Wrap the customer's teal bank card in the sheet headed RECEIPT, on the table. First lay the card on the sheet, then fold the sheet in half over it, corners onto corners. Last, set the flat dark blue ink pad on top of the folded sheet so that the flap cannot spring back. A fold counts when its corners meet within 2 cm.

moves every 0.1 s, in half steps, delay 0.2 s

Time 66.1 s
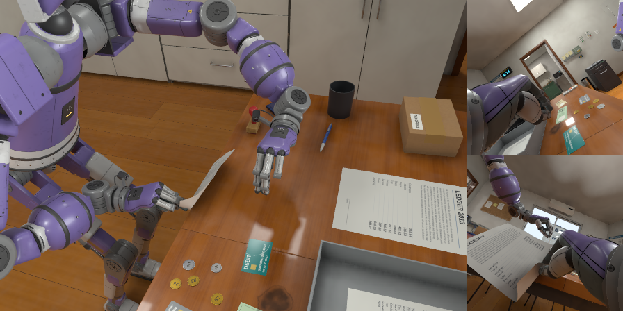C541 R455676407583555496552419472000t514539625i517551626m506543568r490541560e368645353 L504644388479574436524567570000t515459624i524449625m507449624r490459560e483593486

hold
hold
hold
hold
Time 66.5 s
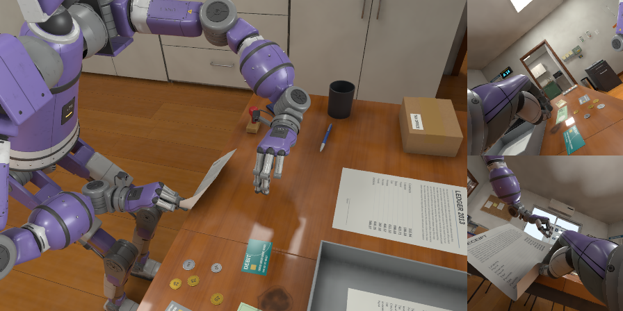C541 R455676407583555496552419472000t514539625i517551626m506543568r490541560e368645353 L504644388479574436524567570000t515459624i524449625m507449624r490459560e483593486

hold
hold
hold
hold
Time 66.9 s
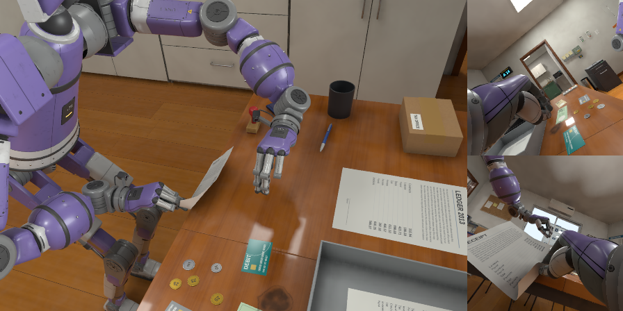C541 R455676407583555496552419472000t514539625i517551626m506543568r490541560e368645353 L504644388479574436524567570000t515459624i524449625m507449624r490459560e483593486

hold
hold
hold
hold
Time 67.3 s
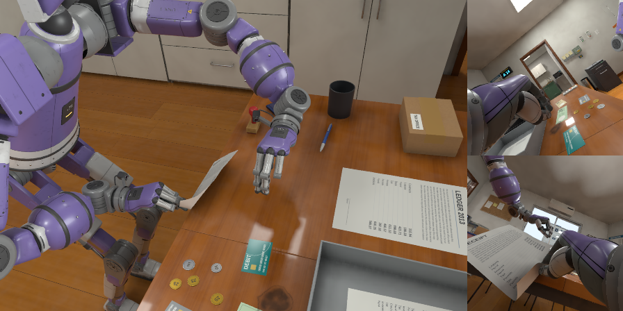C541 R455676407583555496552419472000t514539625i517551626m506543568r490541560e368645353 L504644388479574436524567570000t515459624i524449625m507449624r490459560e483593486

hold
hold
hold
hold
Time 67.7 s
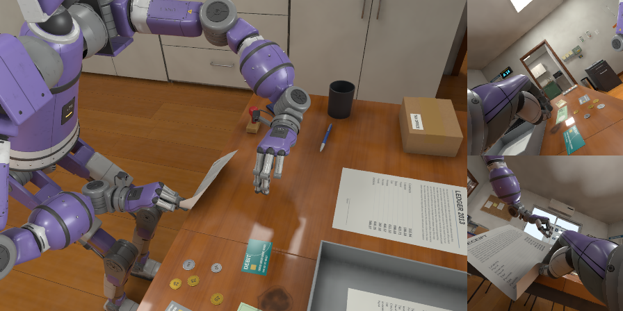C541 R455676407583555496552419472000t514539625i517551626m506543568r490541560e368645353 L504644388479574436524567570000t515459624i524449625m507449624r490459560e483593486

hold
hold
hold
hold
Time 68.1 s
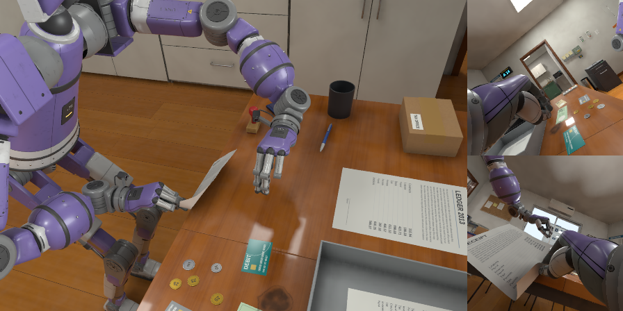C541 R455676407583555496552419472000t514539625i517551626m506543568r490541560e368645353 L504644388479574436524567570000t515459624i524449625m507449624r490459560e483593486

hold
hold
hold
hold
hold
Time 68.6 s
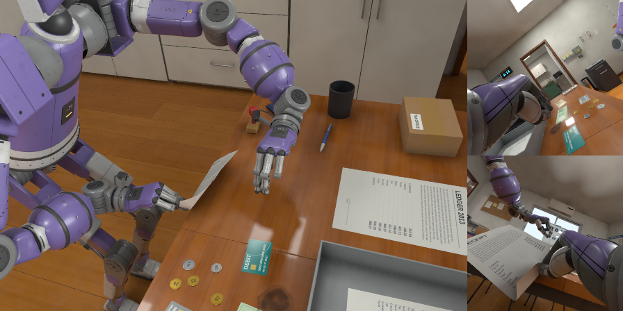C541 R455676407583555496552419472000t514539625i517551626m506543568r490541560e368645353 L504644388479574436524567570000t515459624i524449625m507449624r490459560e483593486

hold
hold
hold
hold
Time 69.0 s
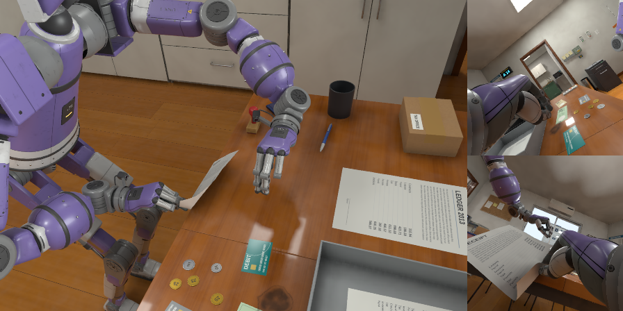C541 R455676407583555496552419472000t514539625i517551626m506543568r490541560e368645353 L504644388479574436524567570000t515459624i524449625m507449624r490459560e483593486

hold
hold
hold
hold
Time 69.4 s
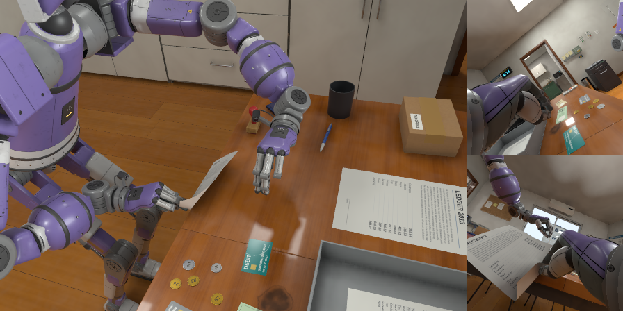C541 R455676407583555496552419472000t514539625i517551626m506543568r490541560e368645353 L504644388479574436524567570000t515459624i524449625m507449624r490459560e483593486

hold
hold
hold
hold
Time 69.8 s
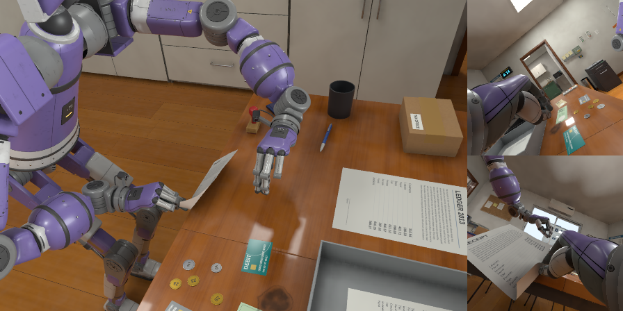C541 R455676407583555496552419472000t514539625i517551626m506543568r490541560e368645353 L504644388479574436524567570000t515459624i524449625m507449624r490459560e483593486

hold
hold
hold
hold
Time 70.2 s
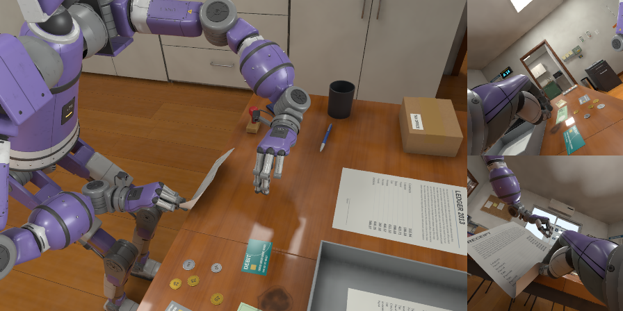C541 R455676407583555496552419472000t514539625i517551626m506543568r490541560e368645353 L504644388479574436524567570000t515459624i524449625m507449624r490459560e483593486

hold
hold
hold
hold
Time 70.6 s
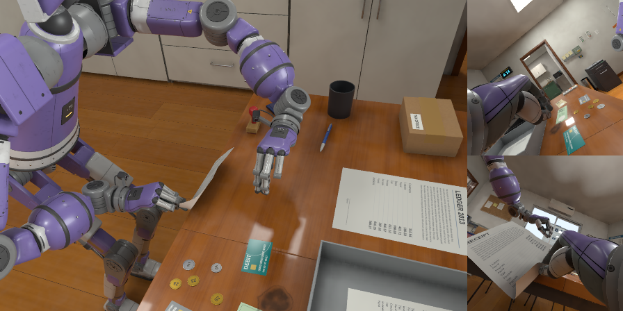C541 R455676407583555496552419472000t514539625i517551626m506543568r490541560e368645353 L504644388479574436524567570000t515459624i524449625m507449624r490459560e483593486

hold
hold
hold
hold
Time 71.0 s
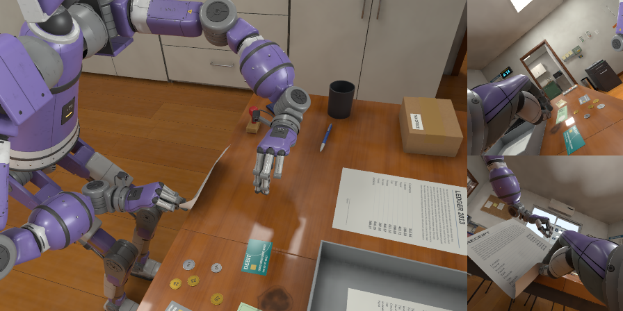C541 R455676407583555496552419472000t514539625i517551626m506543568r490541560e368645353 L504644388479574436524567570000t515459624i524449625m507449624r490459560e483593486

hold
hold
hold
hold
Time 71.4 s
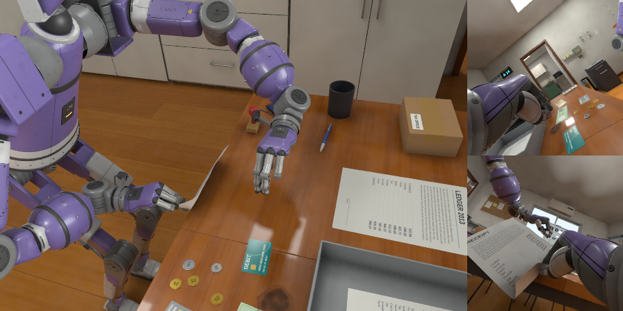C541 R455676407583555496552419472000t514539625i517551626m506543568r490541560e368645353 L504644388479574436524567570000t515459624i524449625m507449624r490459560e483593486

hold
hold
hold
hold
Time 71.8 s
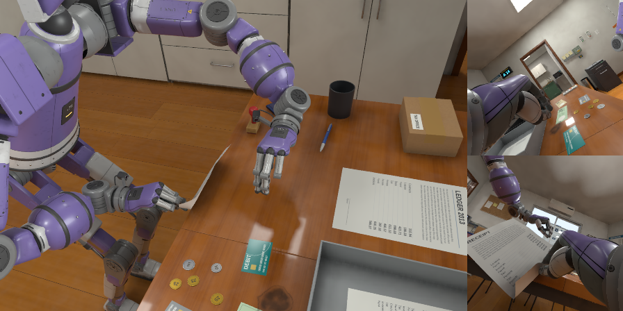C541 R455676407583555496552419472000t514539625i517551626m506543568r490541560e368645353 L504644388479574436524567570000t515459624i524449625m507449624r490459560e483593486

hold
hold
hold
hold
